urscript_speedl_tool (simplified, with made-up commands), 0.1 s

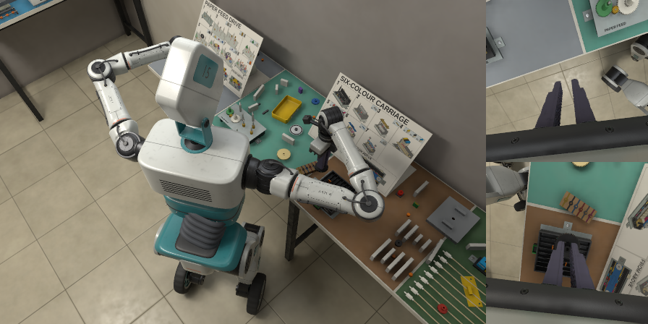R 227 1210 816, 0 100 0, 72 0 69, 11. L -298 1212 1199, 0 100 0, 50 0 -87, 19. Base. Camera 2150, -5 82 57, 100 6 0

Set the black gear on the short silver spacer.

right: speedl(in_tool([0.235, 0.012, 0.005, -0.04, -0.01, -0.07]), a=5)
right: rq_move(255)
left: speedl(in_tool([0.000, 0.000, 0.000, 0.00, 0.00, 0.00]), a=5)
left: rq_move(218)
set_base([0.000, 0.000, 0.00])
